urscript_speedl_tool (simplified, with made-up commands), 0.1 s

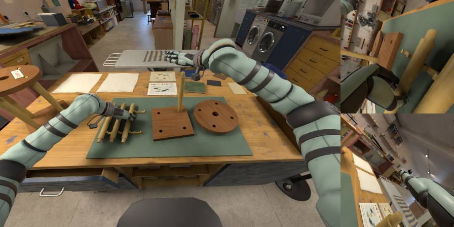R 31 248 460, -31 88 36, -58 -47 66, 23, tips 46 87 62, 22 117 85, 3 129 86. L -218 474 372, 0 93 36, -100 0 -2, 19, tips 13 -24 104, 18 -55 105, 3 -55 104. Camera 510, 0 75 66, 100 0 0

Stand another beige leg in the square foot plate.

right: speedl(in_tool([0.021, 0.006, 0.006, 0.00, 0.00, 0.00]), a=5)
right: rq_move(179)
right: set_thumb([0.000, 0.000, 0.000])
right: set_index([0.000, 0.000, 0.000])
right: set_middle([0.000, 0.000, 0.000])
left: speedl(in_tool([-0.019, 0.002, -0.057, 0.08, 0.09, -0.03]), a=5)
left: rq_move(242)
left: set_thumb([0.000, 0.000, 0.000])
left: set_index([0.000, 0.000, 0.000])
left: set_middle([0.000, 0.000, 0.000])
